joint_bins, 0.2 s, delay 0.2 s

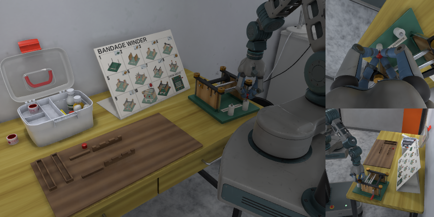R joints 118 -74 28 115 0 37 -16, 242 -393 91, 0 0 -100, 89 -46 0, 15, tips 0 -18 155, 17 0 154, 0 16 154, -16 0 154. Torso joints 582. Base. Camera 32 637 624, 44 -73 -52, -86 -52 0

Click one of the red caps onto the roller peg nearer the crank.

128 129 131 128 128 125 127 0 128 128 128 128 128 128 128 128 128 128 128 128 128 128 128 128
